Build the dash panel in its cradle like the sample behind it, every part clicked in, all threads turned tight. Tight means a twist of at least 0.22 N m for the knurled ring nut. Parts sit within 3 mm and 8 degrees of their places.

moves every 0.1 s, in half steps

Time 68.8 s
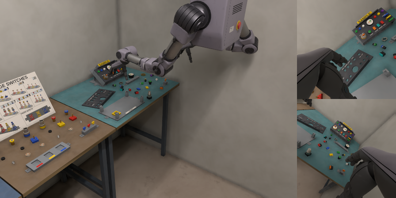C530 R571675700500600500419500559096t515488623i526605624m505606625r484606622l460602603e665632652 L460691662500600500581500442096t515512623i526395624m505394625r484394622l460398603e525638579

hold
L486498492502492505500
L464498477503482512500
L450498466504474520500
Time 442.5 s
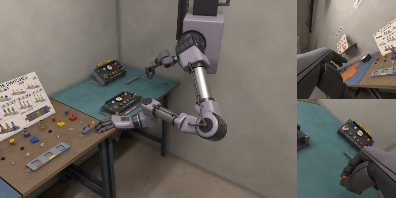C530 R508718713497600503412496547000t515538624i521552626m505552625r488543555l472540551e608646685 L460689496436577491576564511096t515512623i526395624m505394625r484394622l460398603e566644446

B491524573
B491523571
B491522569
B492519561
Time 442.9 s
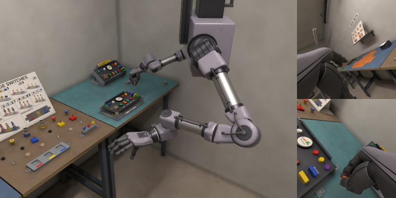C530 R480718685497600503404496527000t515538624i521552626m505552625r488543555l472540551e584646680 L481689463440577478572564527096t515512623i526395624m505394625r484394622l460398603e595643437

B494517552
B496513540
B497509526
B498504512
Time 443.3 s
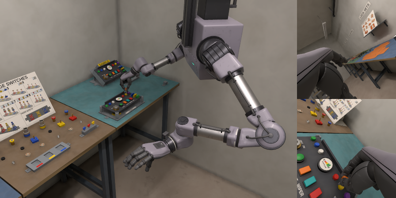C530 R468718666496600502401496515000t515538624i521552626m505552625r488543555l472540551e571646674 L496689446443577470568564536096t515512623i526395624m505394625r484394622l460398603e612644435

hold
hold
hold
hold
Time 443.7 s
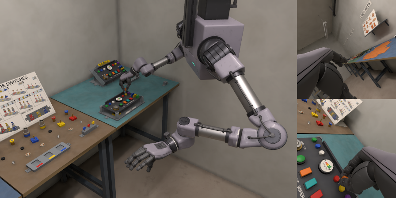C530 R467718666496600502401496514000t515538624i521552626m505552625r488543555l472540551e571646674 L496689446443577470568564536096t515512623i526395624m505394625r484394622l460398603e613644435

R494486480500510500500
R485472456499520502500
R475476429499522502500
R468486411499524502500i498479490m500488494
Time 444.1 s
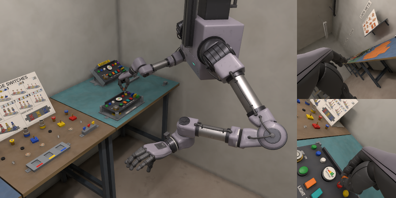C530 R465714660496600502403495523000t515538624i521552626m505552625r488543555l472540551e571655666 L496689446443577470568564536096t515512623i526395624m505394625r484394622l460398603e613644435

R465494398500524500500
R467500399500522500500
R467506404502522501500
R470514412502522501500
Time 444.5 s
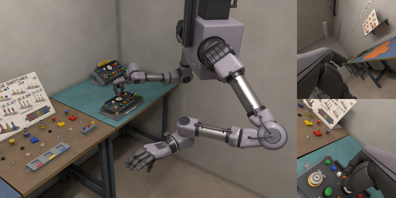C530 R458713639495600503408495540000t515538624i521552626m505553625r488543555l472540551e563677631 L496689446443577470567564536096t515512623i526395624m505394625r484394622l460398603e613644435

R476522427499522502500
R485528451499520502500
R493520477
hold
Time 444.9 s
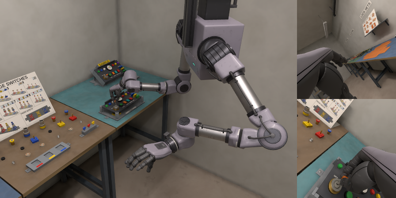C530 R454718625495600503416494553000t515538624i521552626m505553625r488543555l472540551e558681611 L497689446443577470568564536096t515512623i526395624m505394625r484394622l460398603e613644435

R499502502
hold
hold
R502504501500504504500
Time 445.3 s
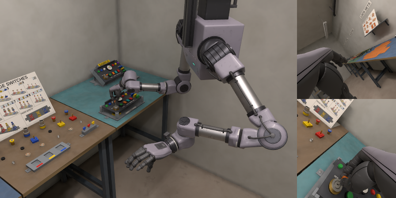C530 R454718625495600503416494553000t515538624i521552626m505553625r488543555l472540551e558681611 L497689446443577470568564536096t515512623i526395624m505394625r484394622l460398603e613644435

R501506503498506508500
R502510501
R499510502
R498508499
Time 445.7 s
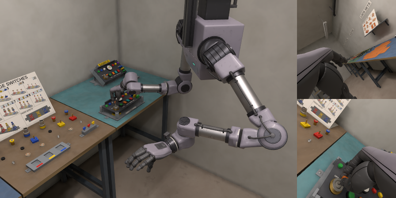C530 R454720626492600503417491556000t515538624i521552626m505553625r488543555l472540551e560681611 L497689446443577470568564536096t515512623i526395624m505394625r484394622l460398603e613644435

R500508500
hold
hold
hold
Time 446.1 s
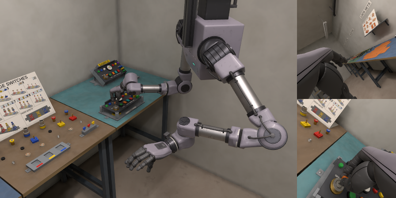C530 R454721626492600503417491556000t515538624i521552626m505553625r488543555l472540551e560681611 L496689446443577470568564536096t515512623i526395624m505394625r484394622l460398603e613644435

R500506500
R500512500
R500514500
R501516498
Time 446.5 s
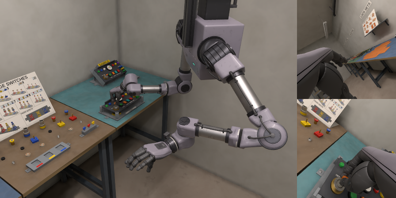C530 R454722626491600503417491555000t515538624i521552626m505552625r488543555l472540551e560681611 L496689446443577470568564536096t515512623i526395624m505394625r484394622l460398603e613644435

R503518499
R502520501
hold
R502508501500500500500t506532484i498479489
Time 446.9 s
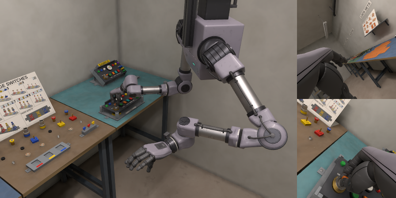C530 R454724626491600503417491555000t515538624i521552626m505552625r488543555l472540551e560681611 L496689446443577470568564536096t515512623i526395624m505394625r484394622l460398603e613644435

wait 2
Rt503517493i499489495m500494497
Rt499500500i500500501m500499500
Rt500499500m500501500
Ri500501500
Rt500500499i500501499m500501500
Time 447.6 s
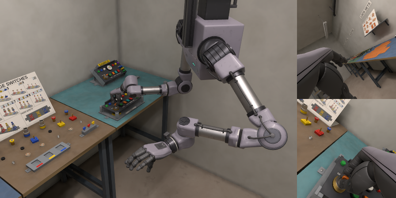C530 R454725626491600503417491555002t515535624i521553626m505553625r488543555l472540551e560681611 L496689446443577470568564536096t515512623i526395624m505394625r484394622l460398603e613644435

Ri500503500m500502500
Rt500497500i501509500m500505500
Rt500492500i501511497m500509500r500498505l500499504
Rt500490500i502518498m500510500r500499505l501498505
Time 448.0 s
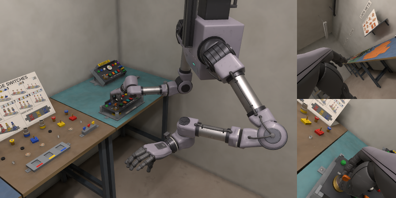C530 R454725626491600503417491555015t515530624i522560625m505560625r488542558l473539553e560681611 L497689446443577470568564536096t515512623i526395624m505394625r484394622l460398603e613644435

Rt500495500i501509499r500499505l501498506
Rt500500501i500503501r500499505l500499504
Ri500497501r500499505l500500503
Rt500502500r500499504
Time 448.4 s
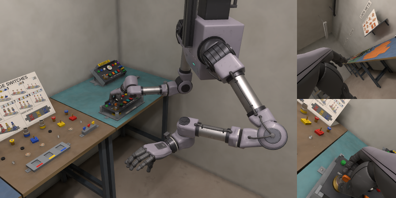C530 R454725626491600503417491555023t515527625i522567625m505565625r489541564l473538558e560681611 L497689446443577470568564536096t515512623i526395624m505394625r484394622l460398603e613644435

Rr500499502l500500501
hold
hold
R500492500
R500482500
